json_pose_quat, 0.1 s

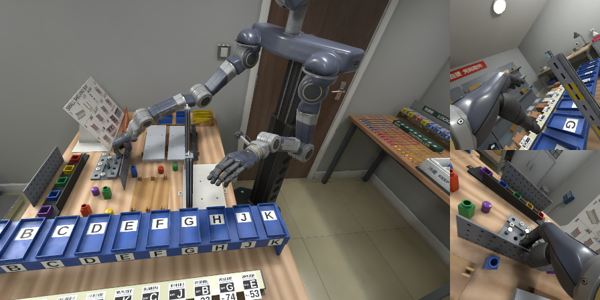R 726 -246 891, 0 0 -100, 89 -46 0, 0, tips 15 39 124, 26 51 125, 8 53 125, -9 41 58, -20 36 58. L 539 287 1114, 72 15 -68, -65 -18 -74, 96, tips 15 12 123, 21 -106 124, 4 -106 125, -13 -107 122, -28 -104 102. Base. Camera 834 667 1610, -49 -62 -61, -83 56 10
{"right": {"position": [0.726, -0.246, 0.891], "rotation": [0.002, -0.855, -0.519, -0.001], "gripper": 0.000, "thumb": [0.015, 0.039, 0.124], "index": [0.026, 0.051, 0.125], "middle": [0.008, 0.053, 0.125], "ring": [-0.009, 0.041, 0.058], "little": [-0.020, 0.036, 0.058]}, "left": {"position": [0.539, 0.287, 1.114], "rotation": [0.306, -0.723, 0.562, -0.262], "gripper": 0.096, "thumb": [0.015, 0.012, 0.123], "index": [0.021, -0.106, 0.124], "middle": [0.004, -0.106, 0.125], "ring": [-0.013, -0.107, 0.122], "little": [-0.028, -0.104, 0.102]}, "base": [0.000, 0.000, 0.000]}

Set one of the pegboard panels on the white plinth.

{"right": {"position": [0.726, -0.246, 0.921], "thumb": [0.018, 0.064, 0.112], "index": [0.021, 0.039, 0.120], "middle": [0.005, 0.041, 0.118], "ring": [-0.010, 0.040, 0.058], "little": [-0.019, 0.037, 0.057]}, "left": {"rotation": [0.306, -0.722, 0.562, -0.263]}}
